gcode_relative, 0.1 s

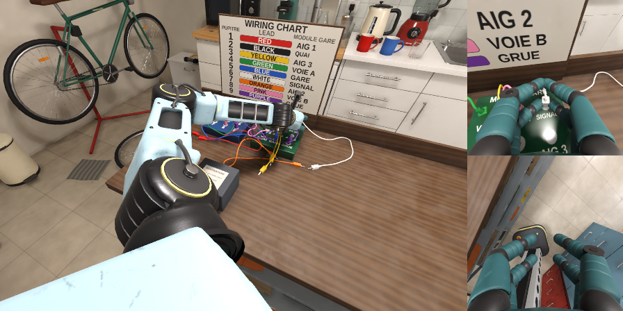R 395 -286 195, 0 0 -100, -23 -97 0, 25, tips 19 -20 131, 19 20 131, -19 20 131, -19 -20 131. L 578 598 74, 73 41 -54, 49 -87 0, 0, tips 18 2 131, 19 -7 132, -19 -10 130, -19 12 130. Base. Head 66 44. Camera 84 74 535, 29 66 -69, 92 -40 0

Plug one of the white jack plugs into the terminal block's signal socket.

T1 G91 G1 X0.0 Y0.0 Z0.0 A0.0 B0.0 C0.0 S24.5
T2 G91 G1 X1.0 Y0.5 Z-1.6
